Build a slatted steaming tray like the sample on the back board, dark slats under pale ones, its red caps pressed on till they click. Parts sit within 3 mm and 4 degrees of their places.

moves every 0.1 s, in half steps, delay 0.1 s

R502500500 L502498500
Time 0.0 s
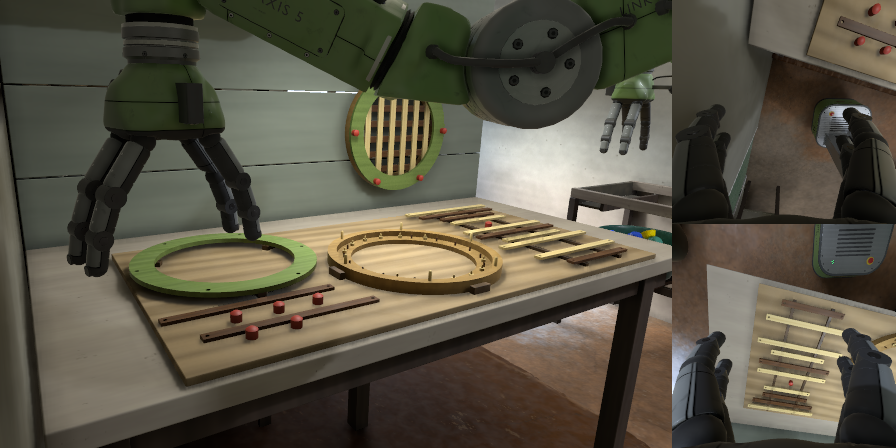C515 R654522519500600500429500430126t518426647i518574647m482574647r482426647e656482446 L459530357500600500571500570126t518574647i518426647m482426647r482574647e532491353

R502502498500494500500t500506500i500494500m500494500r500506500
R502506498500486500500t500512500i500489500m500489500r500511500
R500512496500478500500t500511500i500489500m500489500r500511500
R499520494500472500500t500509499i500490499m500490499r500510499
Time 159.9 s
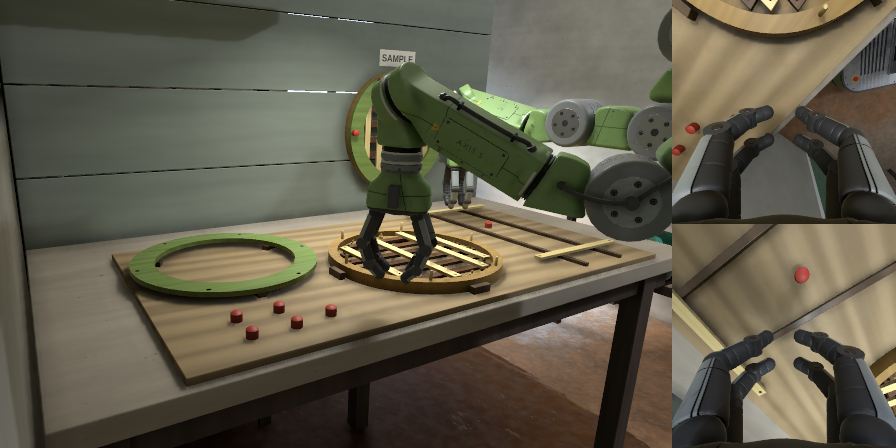C515 R581566575500600498505498400022t518481646i518519646m482519647r482481646e623509511 L520561428500600500594500466023t518520647i518480646m482481646r482520646e586525396

R521498594504462502500e489474574
R520496588502462502500e489478574
R518496580502462502500e490474570 Le500496502
R513502563502466500500e492476555
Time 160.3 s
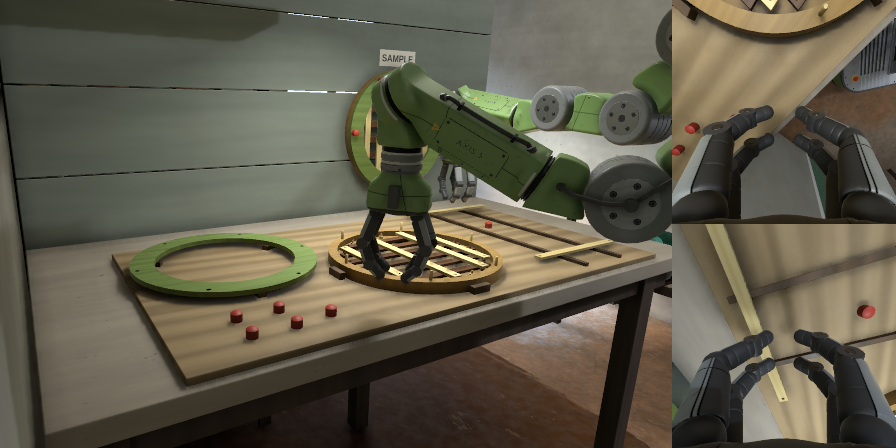C515 R585566595500600499532499405022t518481646i518519646m482519647r482481646e620502527 L520562428500600500594500466023t518520647i518480646m482481646r482520646e586526396

R508512537504474502500e494488533
R504522514502484502500e496506515 Le498500502
R500522502e496508504
R502516498502498500500
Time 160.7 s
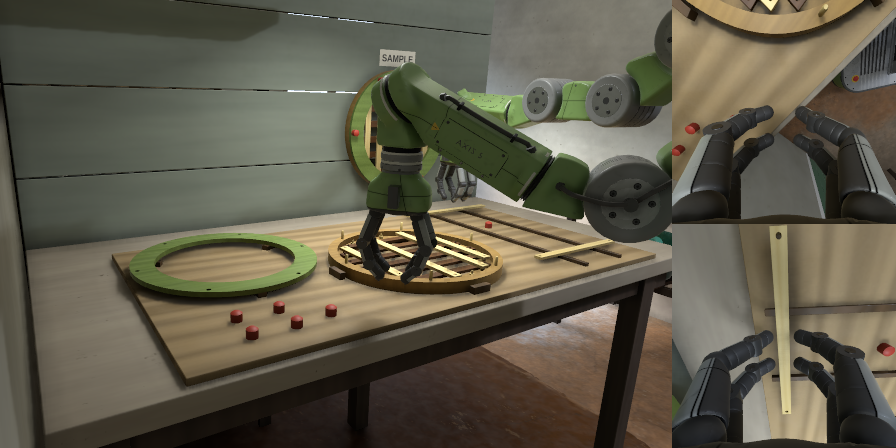C515 R587569605500600499550499413022t518481647i518519646m482519647r482481646e620499535 L520561428500600500594500466023t518520647i518480646m482481646r482520646e586526396

R502508496502500500500
hold
hold
hold
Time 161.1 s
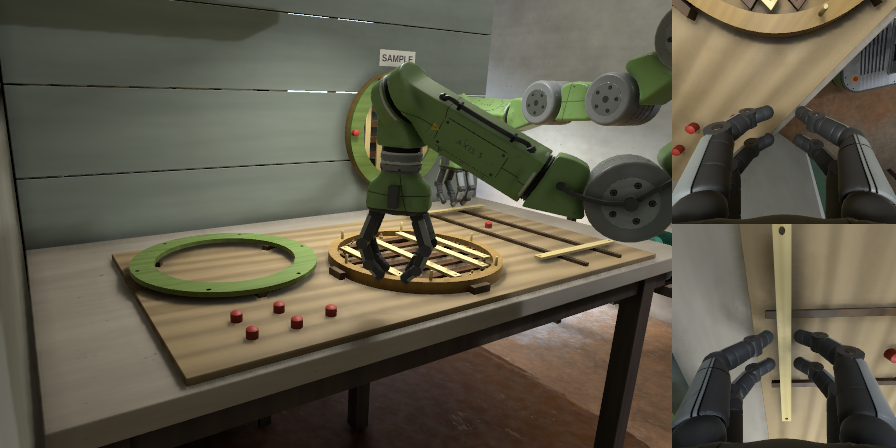C515 R587571605500600500551500414022t518481646i518519646m482519647r482481646e619500535 L520561428500600500594500466023t518520647i518480646m482481646r482520646e586526396

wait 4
R504496496
hold
hold
R502498496
hold
hold
R502508496
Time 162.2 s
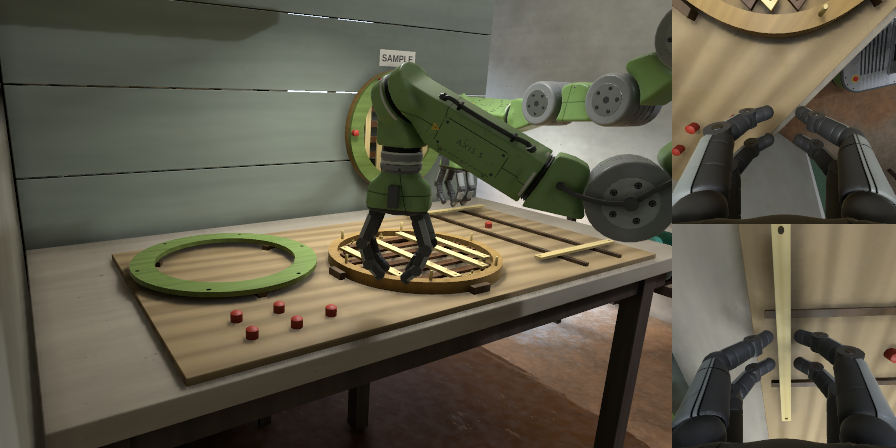C515 R587571605500600500550500414022t518481646i518519646m482519647r482481646e620501535 L520561428500600500594500466023t518520647i518480646m482481646r482520646e586526396

R502520496
R502522496
R502514498
R502508498
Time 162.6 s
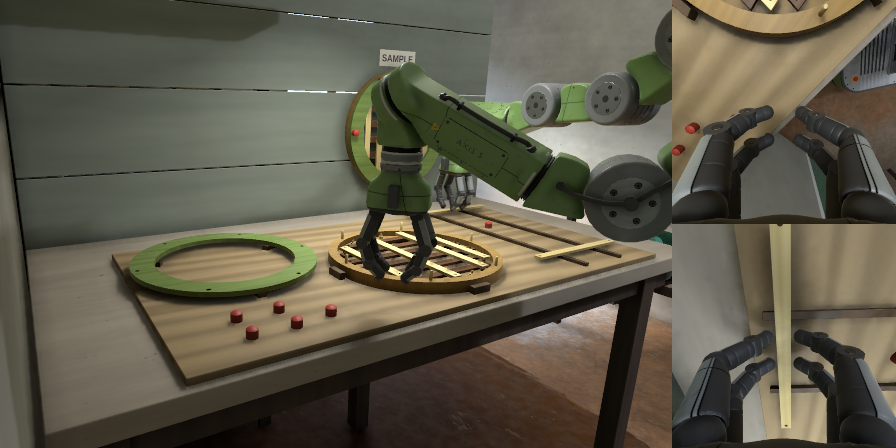C515 R586575605500600499550500414022t518481646i518519646m482519647r482481646e619502535 L520561428500600500594500466023t518520647i518480646m482481646r482520646e586526396

hold
R504500496
hold
hold
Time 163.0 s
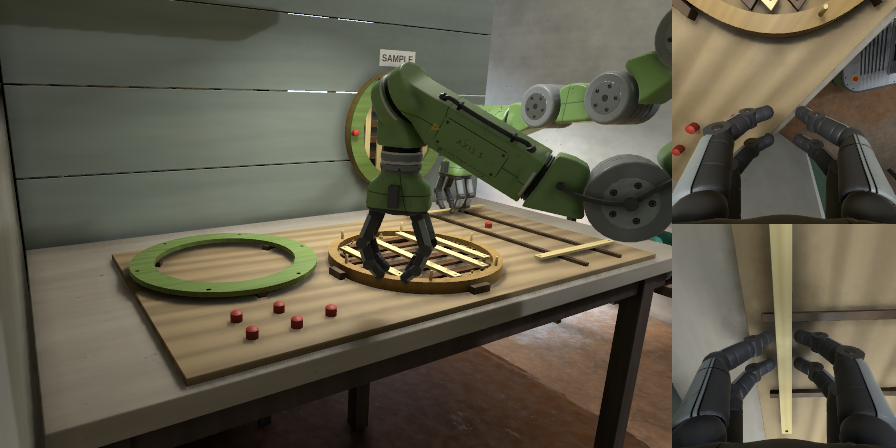C515 R586577605500600500550500414022t518481646i518519646m482519647r482481646e619502535 L520561428500600500594500466023t518520647i518480646m482481646r482520646e586526396

hold
Rt500505500i500496500m500495500r500504500
hold
Rt500505500i500496500m500495500r500504500
Rt500499500i500501500m500499500r500505500
Rt500506497i500492497m500491496r500508497
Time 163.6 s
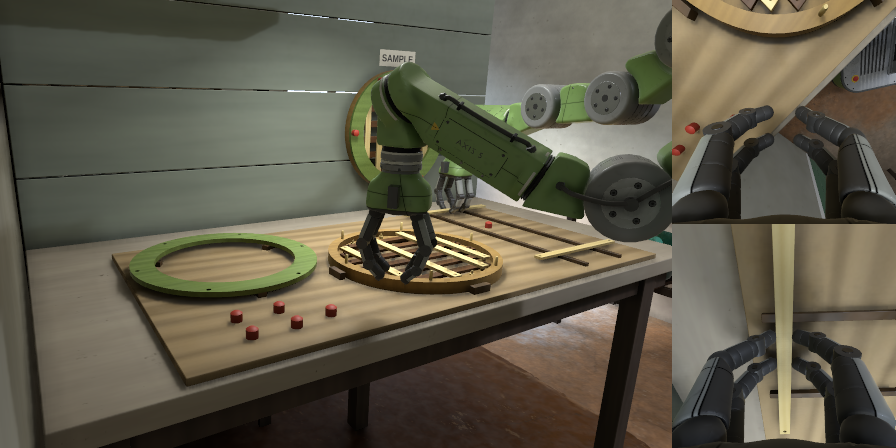C515 R586577605500600500550500414016t518485647i518517647m482516647r482484647e619502535 L520561428500600500594500466023t518520647i518480646m482481646r482520646e586526396

Rt500512495i500482493m500482492r500517493
Rt500517492i500476489m500475487r500524488
hold
R502488496m500476489
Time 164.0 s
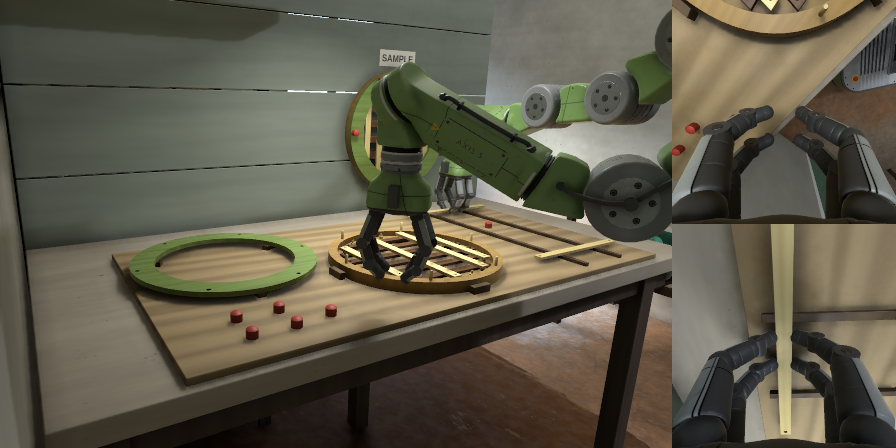C515 R586577605500600500550500414012t518486646i518515646m482514646r482486646e619502535 L520561428500600500594500466023t518520647i518480646m482481646r482520646e586526396

R502472496m500477489
R501456492500504500500
R498442482500512500500
R489444461500522500500
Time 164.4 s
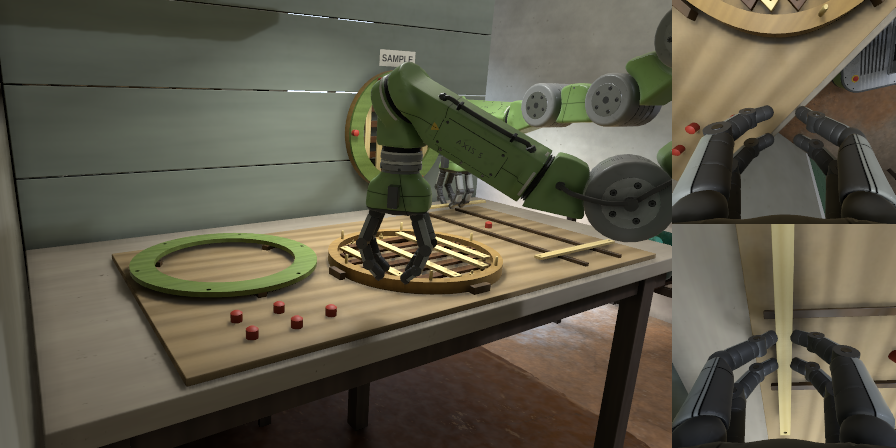C515 R586572604500600500549500413012t518486646i518515646m482514646r482486646e620502534 L520561428500600500594500466023t518520647i518480646m482481646r482520646e586526396

R480460434500530500500
R471480411500536500500
R466492397500538500500
R463498394498538498500
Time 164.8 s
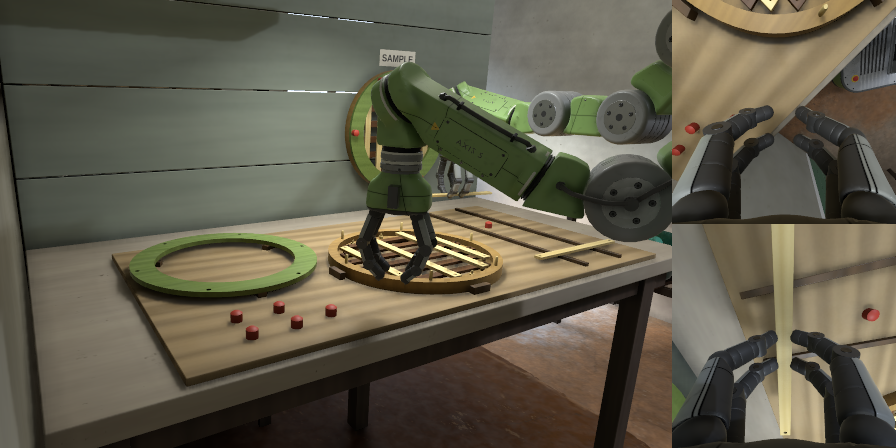C515 R582563592499600501531501405012t518486646i518515646m482514646r482486646e620507524 L520561428500600500594500466023t518520647i518480646m482481646r482520646e586526396

R463500394498538498500
R466500395498538500500
R465500393498540500500
R463500394498540500500
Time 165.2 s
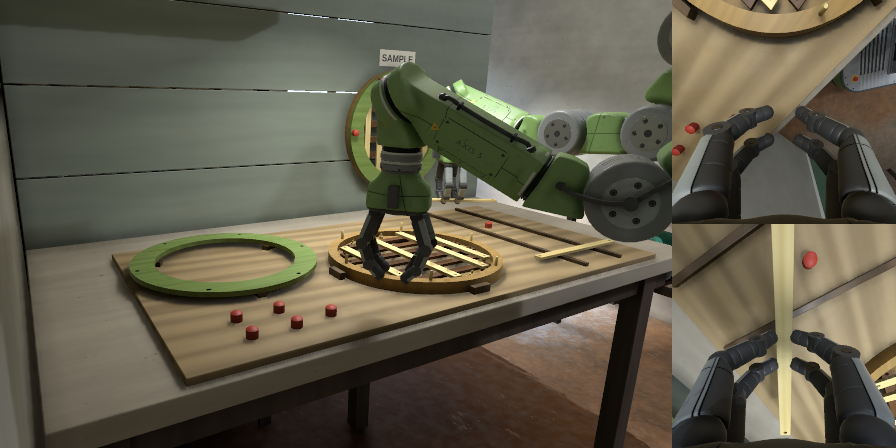C515 R575563570500600501504501400012t518486646i518515646m482514646r482486646e620516509 L520561428500600500594500466023t518520647i518480646m482481646r482520646e586526396

R463500394498538500500
R463500394496538500500
R463500394496538500500
R463500394498538498500
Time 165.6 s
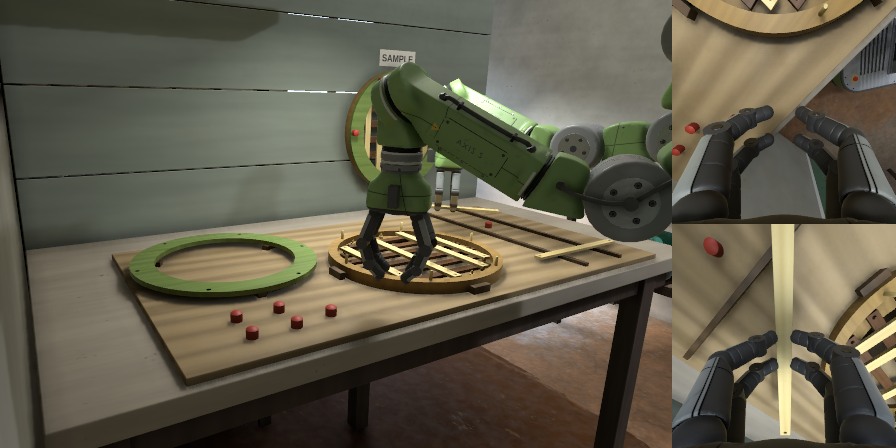C515 R567563548499600501475501403012t518486646i518515646m482514646r482486646e621521496 L520561428500600500594500466023t518520647i518480646m482481646r482520646e586526396

R463500394498538498500e499504454
R463500394498540500500e501498456
R465498393498538500500e501500460
R465498393500538500500e498500462
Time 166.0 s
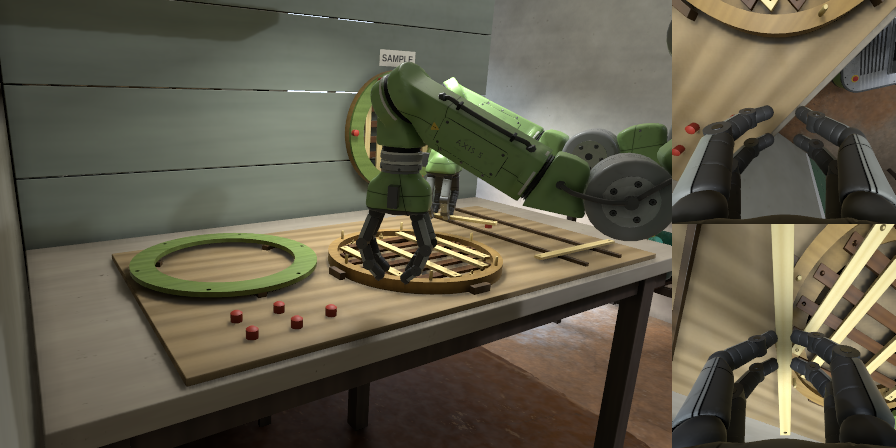C515 R559563526500600501449501414012t518486646i518515646m482514646r482486646e621523486 L520561428500600500594500466023t518520647i518480646m482481646r482520646e586525396

R464498396500538500500e494500464
R466500397498538500500e490498469
R466498403498538500500e489500473
R475504422498534500500e489500479
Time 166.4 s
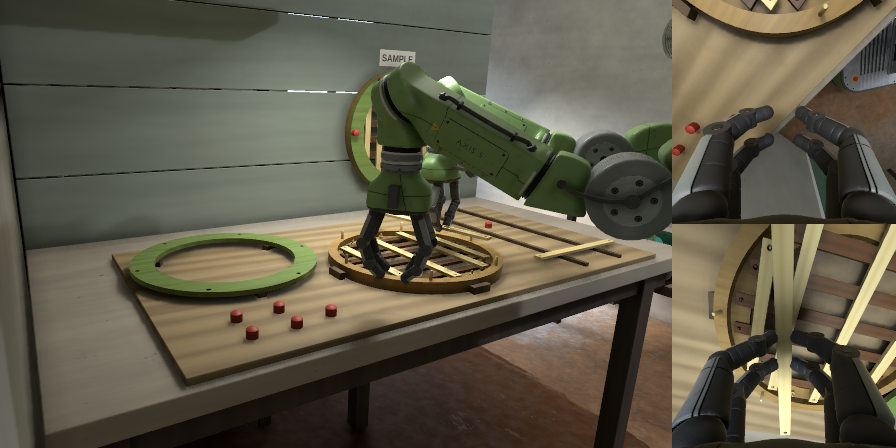C515 R551563502501600501425501434012t518486646i518515646m482514646r482486646e620523476 L520561428500600500594500466023t518520647i518480646m482481646r482520646e586525396

R484512450498528502500e494506487
R493518475498518502500e497510494
R499522490
R502516498
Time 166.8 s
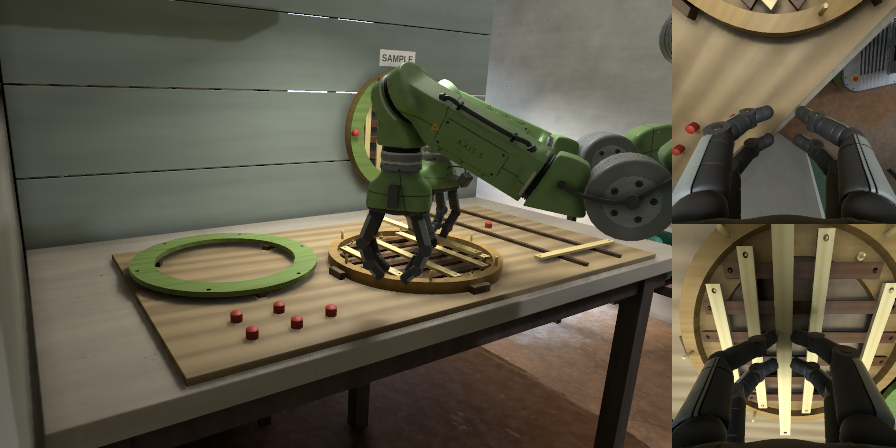C515 R547566492500600500415500448012t518486646i518515646m482514646r482486646e620524474 L520561428500600500594500466023t518520647i518480646m482481646r482520646e586525396

R502508500
hold
hold
hold
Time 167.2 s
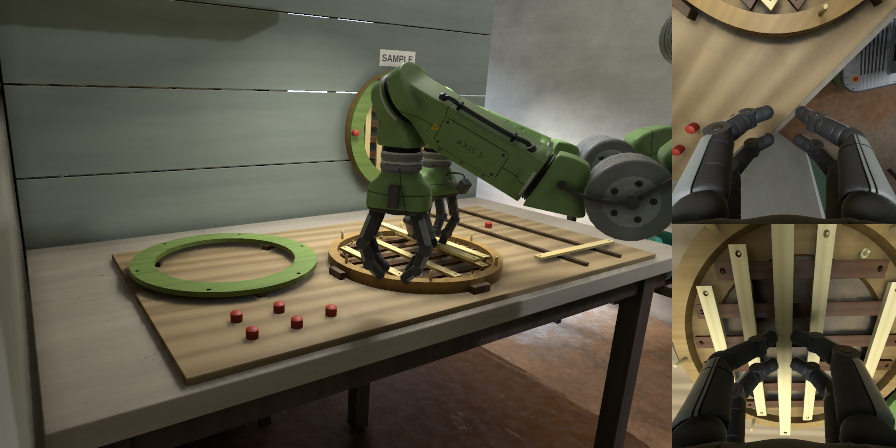C515 R547568492500600500415500448012t518486646i518515646m482514646r482486646e620526474 L520561428500600500594500466023t518520647i518480646m482481646r482520646e586525396

hold
Rm500478490
R502500500
R502500502
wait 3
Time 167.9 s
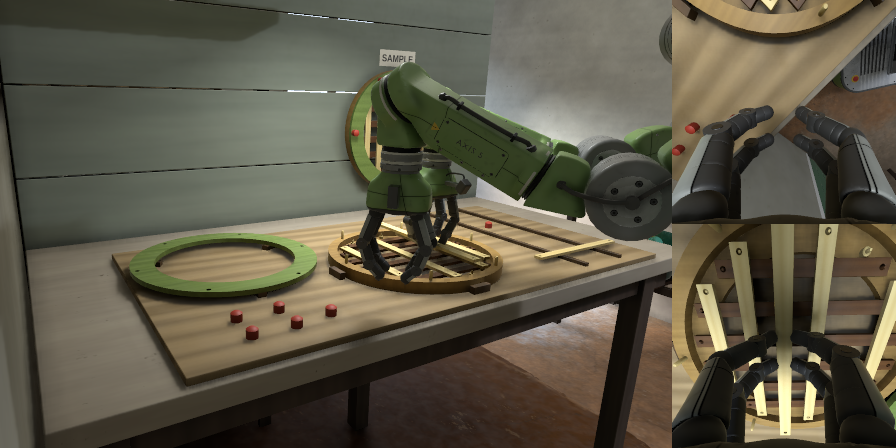C515 R547569493500600500415500448012t518486646i518515646m482514646r482486646e620526475 L520561428500600500594500466023t518520647i518480646m482481646r482520646e586525396

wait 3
R502508498
R502518498
R502516498
R502510500
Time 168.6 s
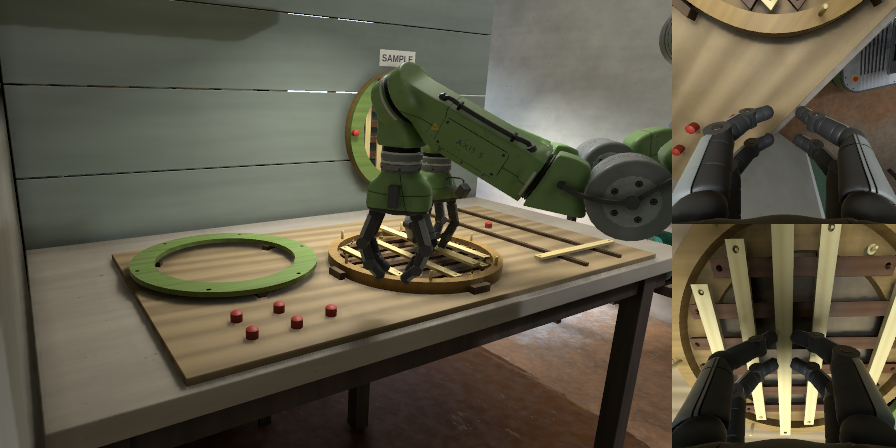C515 R547571493500600500415500448012t518486646i518515646m482514646r482486646e620527474 L520561428500600500594500466023t518520647i518480646m482481646r482520646e586525396

R502508500
R502510498
R502510498
R502508498
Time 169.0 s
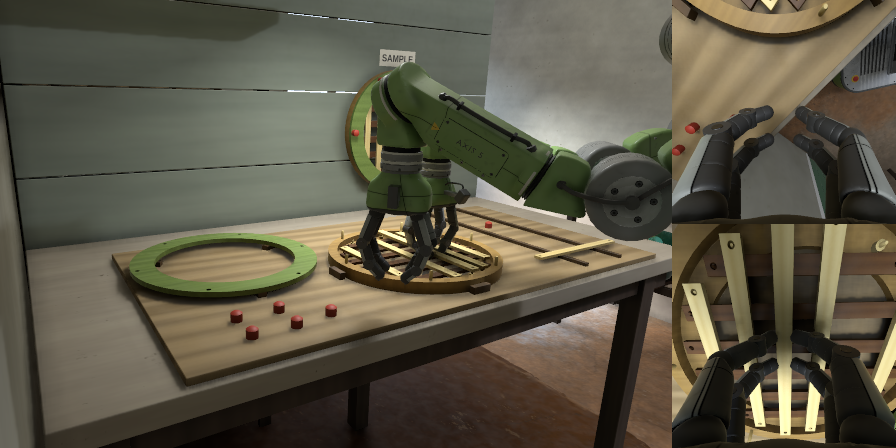C515 R547574493500600500415500448012t518486646i518515646m482514646r482486646e620528474 L520561428500600500594500466023t518520647i518480646m482481646r482520646e586525396

hold
hold
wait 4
Rt500508497i500488495m500488496r500512495
Rt499500500i500499500m500499500r500501500
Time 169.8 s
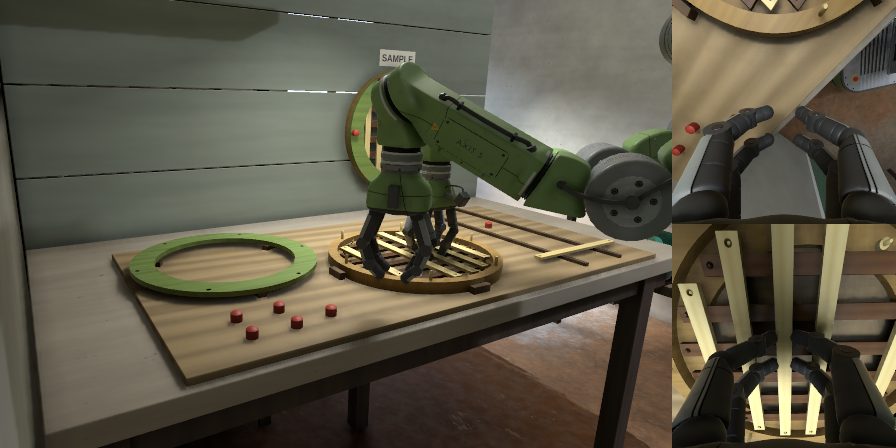C515 R547575493500600500415500448012t518486646i518515646m482514646r482486646e621529474 L520561428500600500594500466023t518520647i518480646m482481646r482520646e586525396

Rt500499500i500501500m500501500r500499500
Rt500499500i500501500m500501500r500499500
Rt500498500i500502500m500501500r500498500
Rm500501500
Rm500501499
Rr500499500
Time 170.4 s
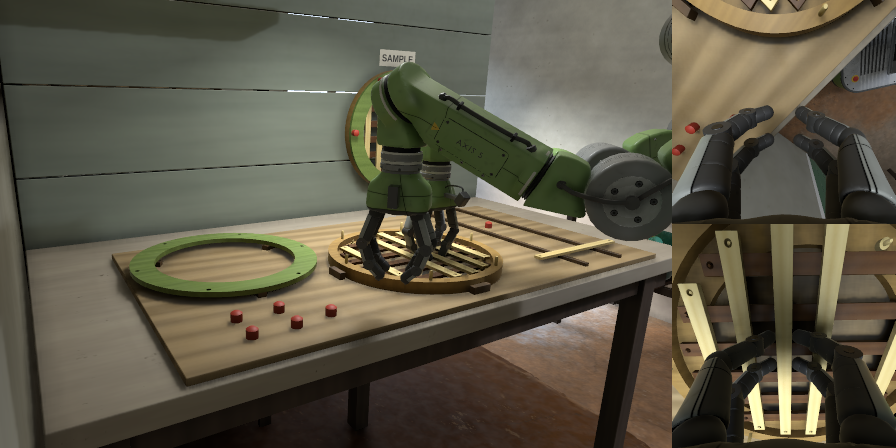C515 R547575493500600500415500448019t518483646i518518646m482517647r482483646e621529474 L520561428500600500594500466023t518520647i518480646m482481646r482520646e586525396

R502486500t500499500m500502500r500499500
R502460500t500498500i500501500r500498500
R502442498
R502436498
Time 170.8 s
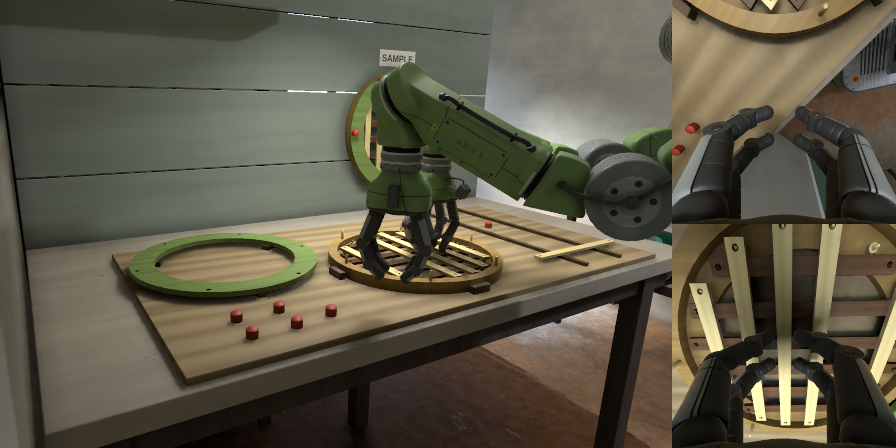C515 R547569493500600500415500448021t518481646i518518646m482519646r482481647e620527474 L520561428500600500594500466023t518520647i518480646m482481646r482520646e586525396

R502450498
R502474498
hold
hold
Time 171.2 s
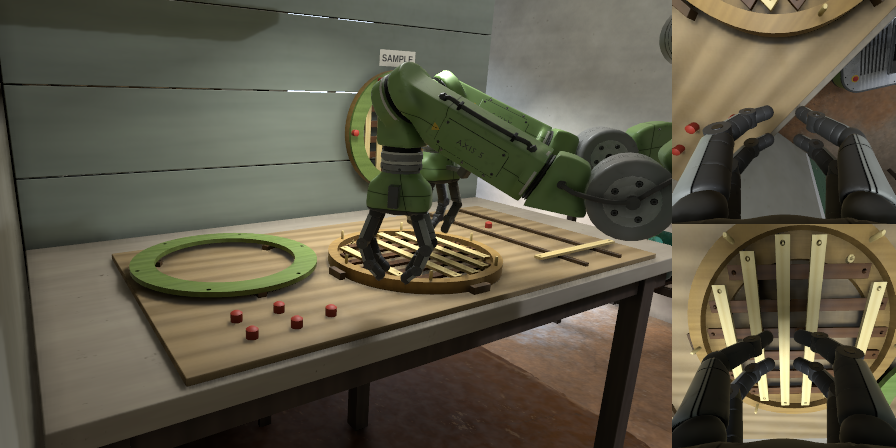C515 R547561493500600500415500448022t518481646i518519646m482519646r482481647e619522475 L520561428500600500594500466023t518520647i518480646m482481646r482520646e586525396

hold
B501502498
B503506493
B507513485
B511520477
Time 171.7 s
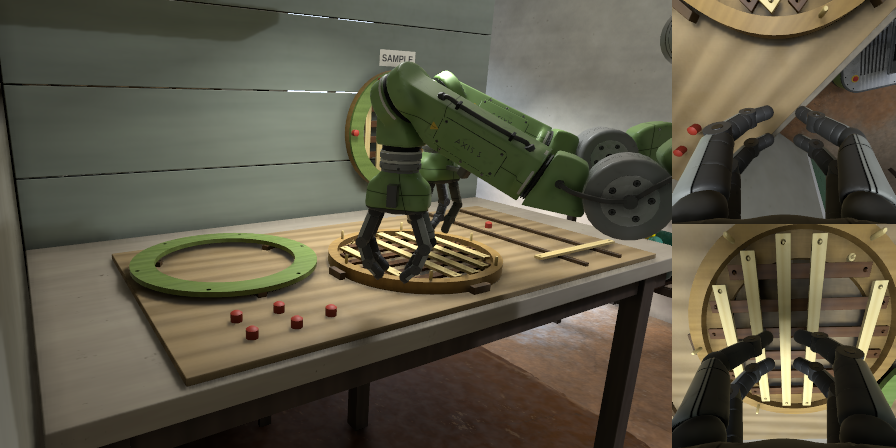C515 R548561493500600500414500449022t518481646i518519646m482519646r482481647e619522474 L520561429500600500594500465023t518520647i518480646m482481646r482520646e585525396

B516527470
B519534463
B523540456
B526544450
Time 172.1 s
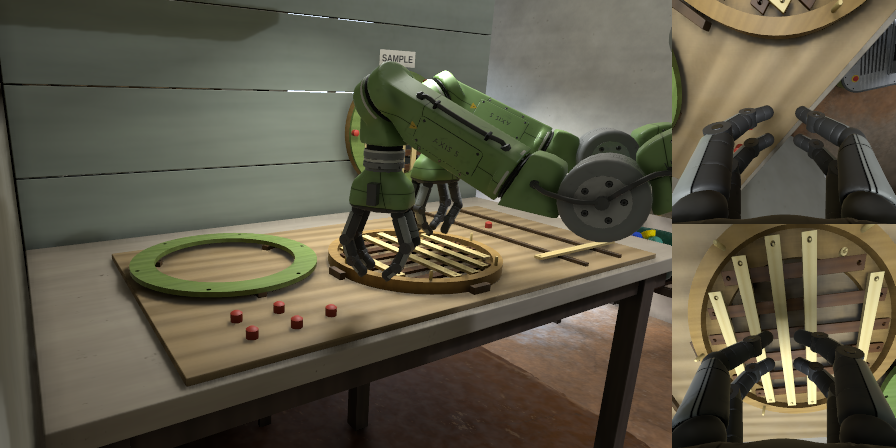C515 R547561492500600500409500458022t518481646i518519646m482519646r482481647e617522468 L513561431500600500590500456023t518520647i518480646m482481646r482520646e576525392

B529548444
B531552440
B534556436
B536559433
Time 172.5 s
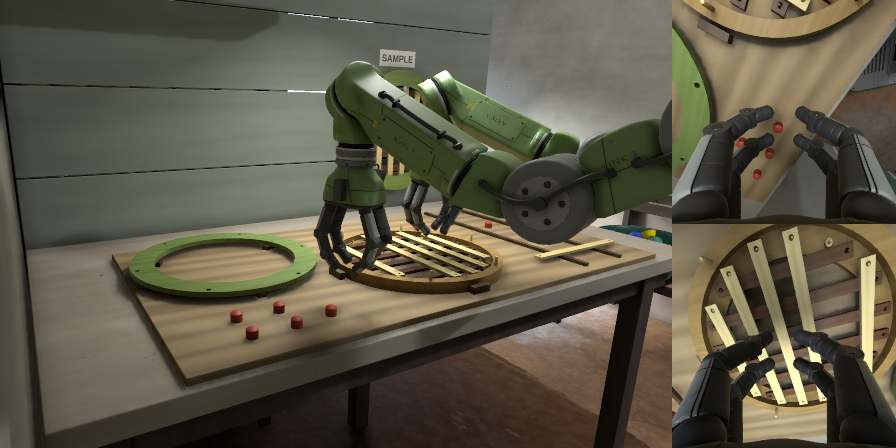C515 R547561492500600500404500474022t518481646i518519646m482519646r482481647e611522457 L503561437500600500581500442023t518520647i518480646m482481646r482520646e559525389

B537561430
B538562428
B538562428
B538562428
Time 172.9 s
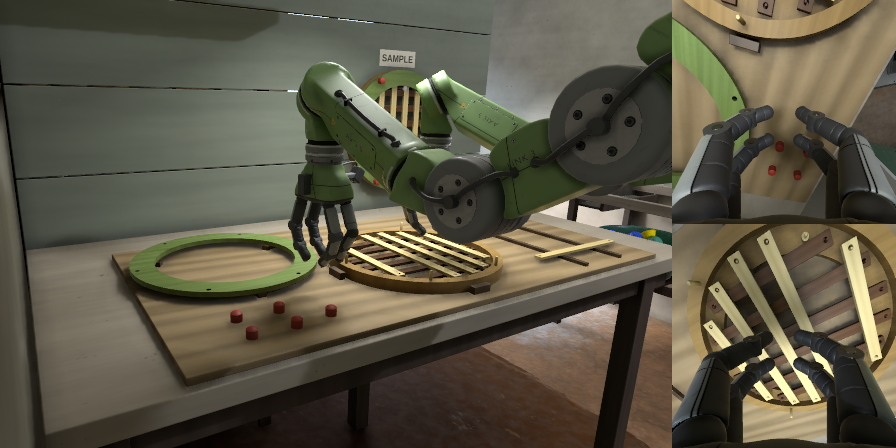C515 R546561491500600500400500494022t518481646i518519646m482519646r482481647e602522444 L492561446500600500567500426023t518520647i518480646m482481646r482520646e537525388

B537561430
B536559432
B534556435
B532553439
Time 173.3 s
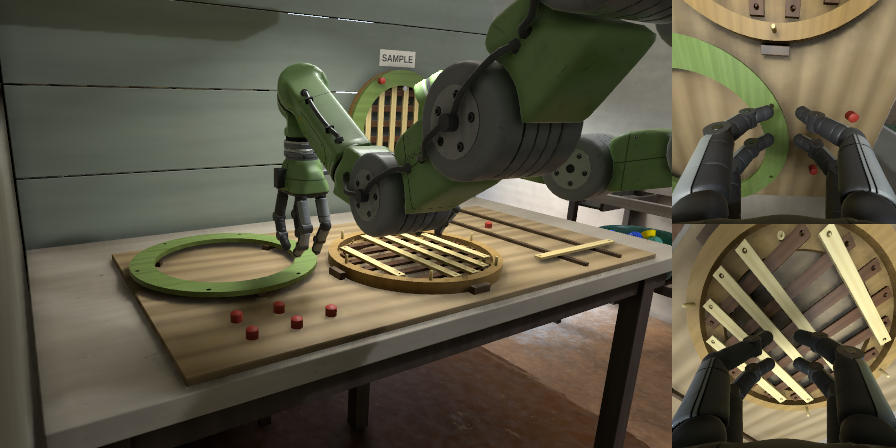C515 R545561491500600500401500515022t518481646i518519646m482519646r482481647e590522432 L483561458500600500551500414023t518520647i518480646m482481646r482520646e515525391

B530549444
B527545449
B523539455
B519533462
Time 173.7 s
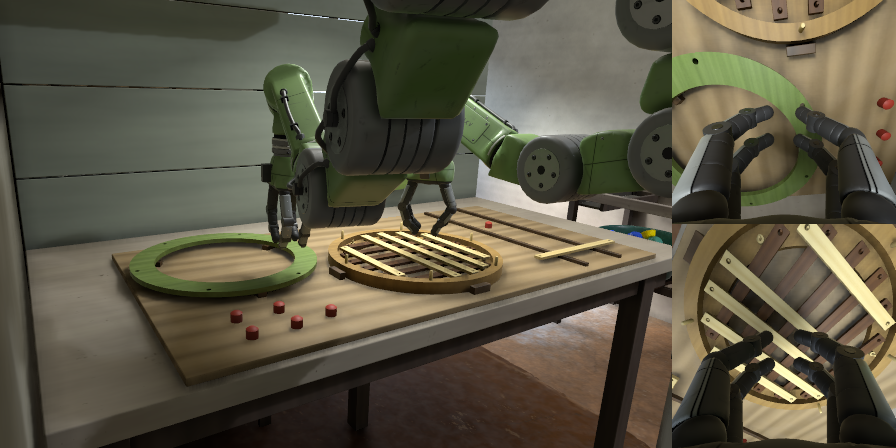C515 R544561491500600500405500531022t518481646i518519646m482519646r482481647e579522426 L477561469500600500536500407023t518520647i518480646m482481646r482520646e498525398

B515527469
B512521476
B508515483
B504508492
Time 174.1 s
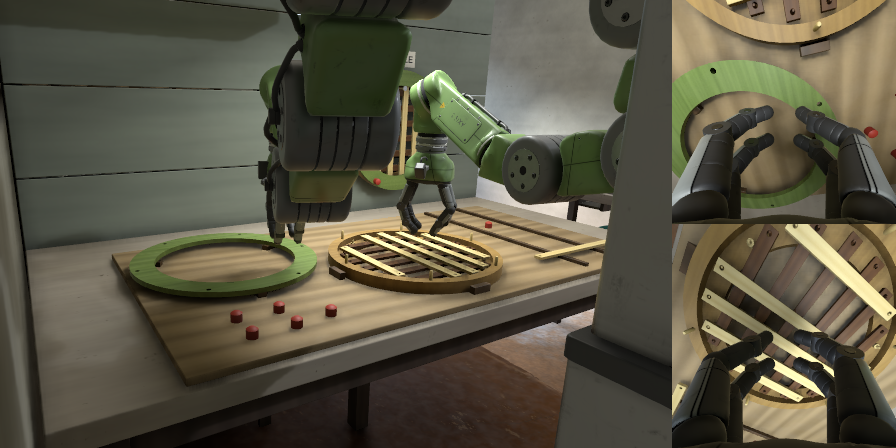C515 R544561491500600500408500539022t518481646i518519646m482519646r482481647e572522422 L476561475500600500528500404023t518520647i518480646m482481646r482520646e489525403

hold
hold
hold
hold
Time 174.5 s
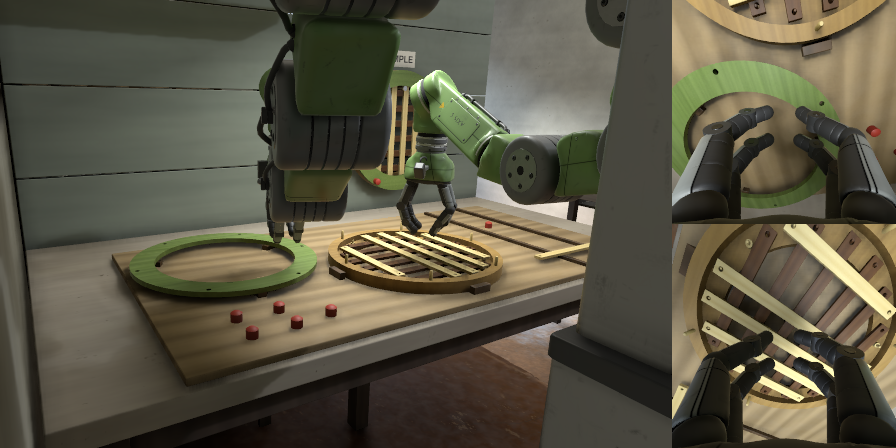C515 R544561491500600500408500540022t518481646i518519646m482519646r482481647e571522422 L476561475500600500527500404023t518520647i518480646m482481646r482520646e488525404

hold
hold
hold
hold
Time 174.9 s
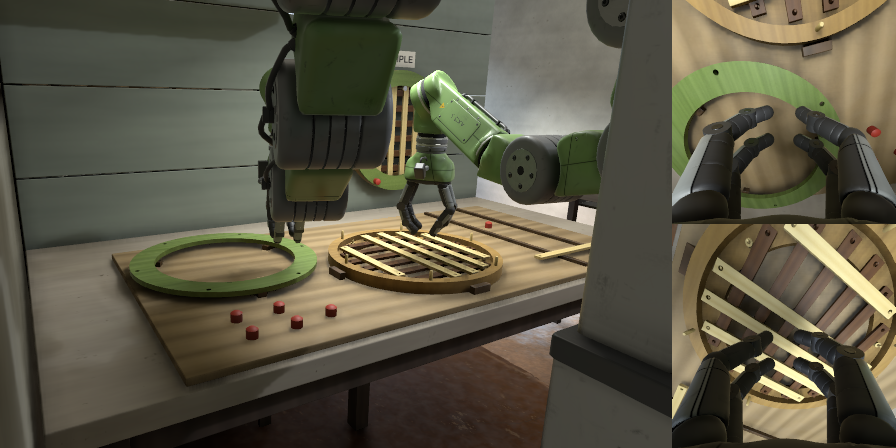C515 R544562491500600500408500540022t518481646i518519646m482519646r482481647e571522422 L476561476500600500527500404023t518520647i518480646m482481646r482520646e488525404

hold
hold
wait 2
R516500500500504500500
R537500506500510500500e512494499
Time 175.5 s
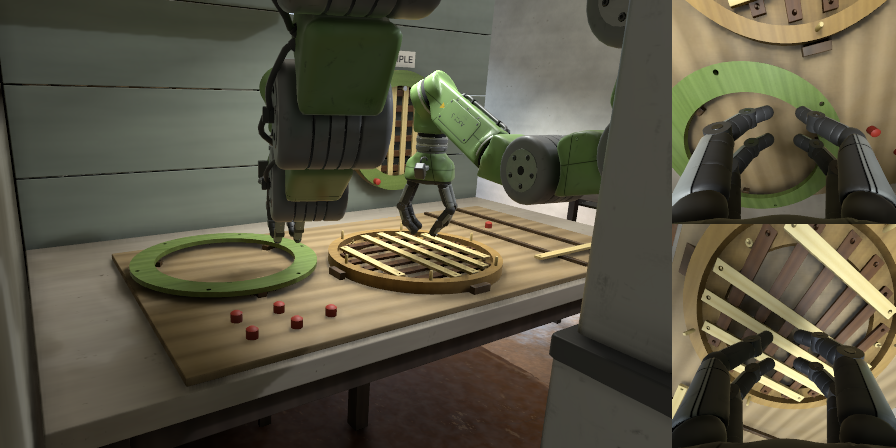C515 R544561491500600500408500540022t518481646i518519646m482519646r482481647e571522422 L476561475500600500527500404023t518520647i518480646m482481646r482520646e488525404

R566500512500516500500e520492500
R588502516500520500500e527498503
R603504520500522500500e531504506
R607504522500522500500e531502510
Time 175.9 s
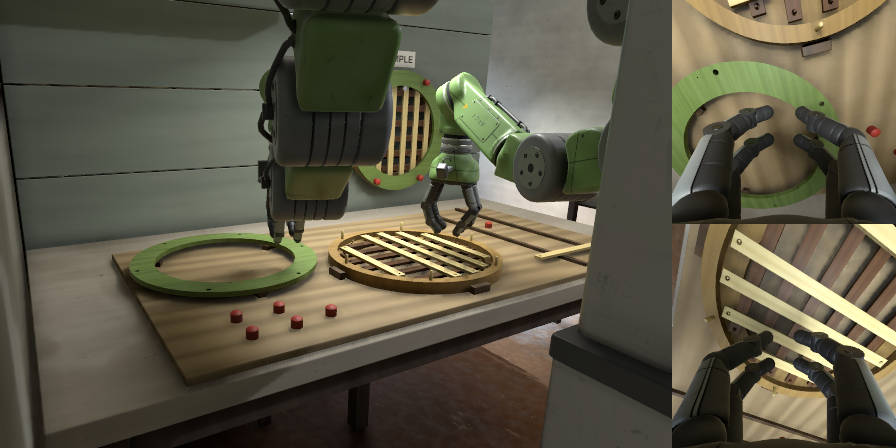C515 R559562495499600500414500551022t518481646i518519646m482519646r482481647e575521422 L476561475500600500527500404023t518520647i518480646m482481646r482520646e488525403

R609504521500522498500e530500515
R607506522500522498500e530500519
R607506520502522498500e533500520
R607504520502522498500e533498524
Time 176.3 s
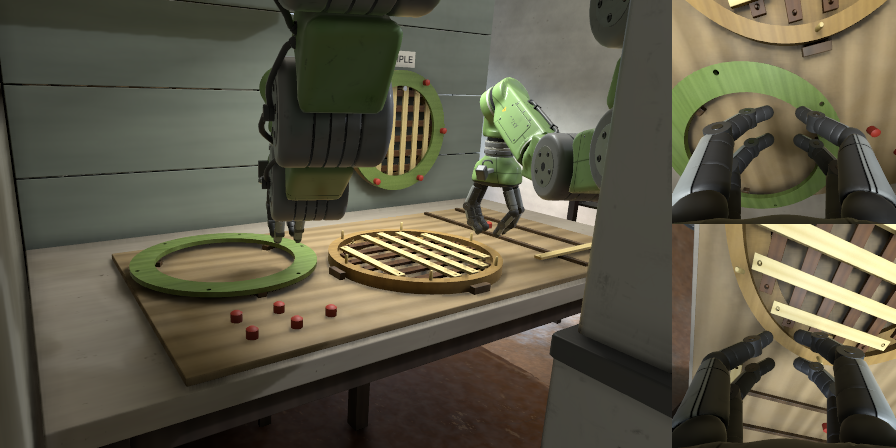C515 R583564500499600500423500564022t518481646i518519646m482519646r482481647e582521425 L476561475500600500527500404023t518520647i518480646m482481646r482520646e488525404

R607504520500522498500e536496528
R605504522500522498500e538494532
R605502522502522498500
R605502520502522498500
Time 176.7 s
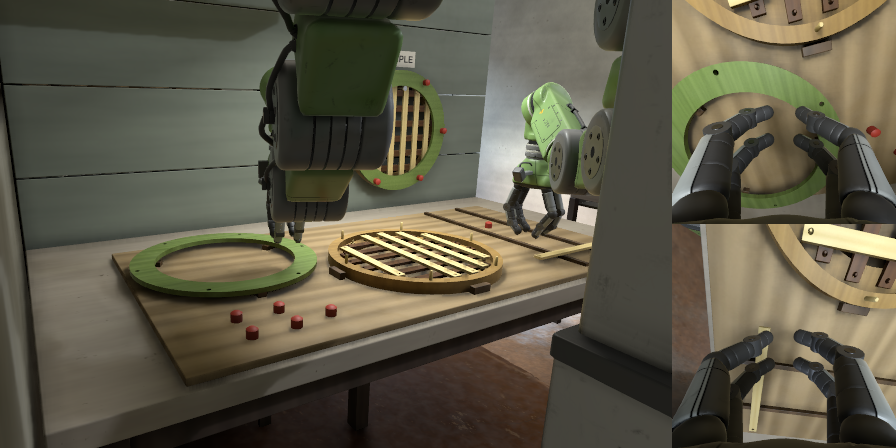C515 R606565505500600499435500576022t518481646i518519646m482519646r482481647e590520431 L476561475500600500527500404023t518520647i518480646m482481646r482520646e487525404

R601500518502520498500
R593500517502520500500
R564508513502516500500
R535518506502510498500
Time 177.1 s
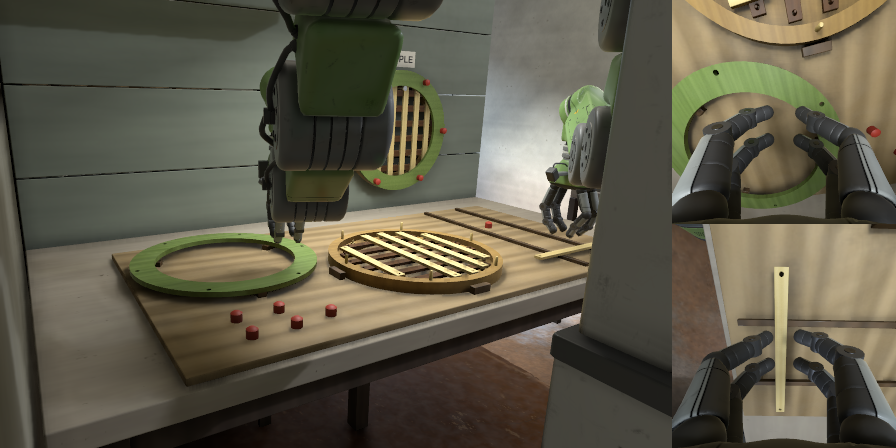C515 R626566510499600500447500585022t518481646i518519646m482519646r482481647e600518438 L476561475500600500527500404023t518520647i518480646m482481646r482520646e487525404

R512522501
R502520498
R498512496
R498504496500500500500
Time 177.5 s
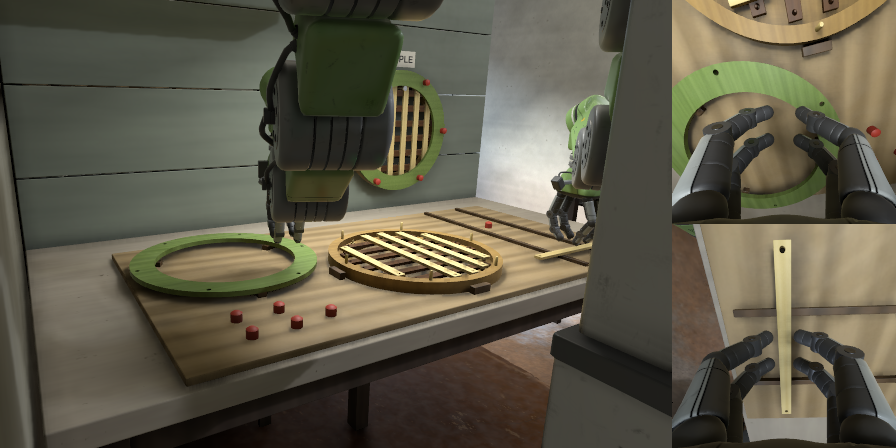C515 R629571511500600500449500586022t518481646i518519646m482519646r482481647e602520439 L476561475500600500527500404023t518520647i518480646m482481646r482520646e487525404

hold
hold
hold
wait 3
R500510498
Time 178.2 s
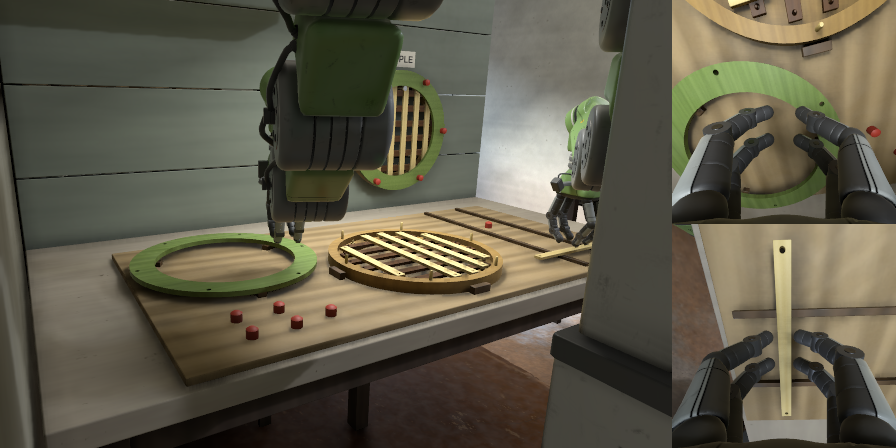C515 R629571511500600500449500586022t518481646i518519646m482519646r482481647e602520439 L476561475500600500527500404023t518520647i518480646m482481646r482520646e487525404

R498522498
R498522498
R498516498
R500508498
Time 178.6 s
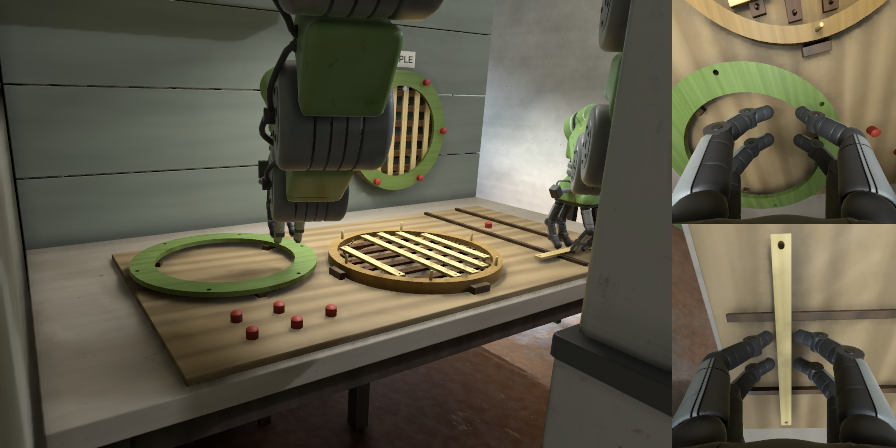C515 R629575511500600500449500586022t518481646i518519646m482519646r482481647e602522439 L476561476500600500527500404023t518520647i518480646m482481646r482520646e487525404

R500504496
hold
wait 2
Rt500504500i500496500m500496500r500505500 Lt500506500i500494500m500494500r500506500
Lt500511500i500489500m500488500r500511500
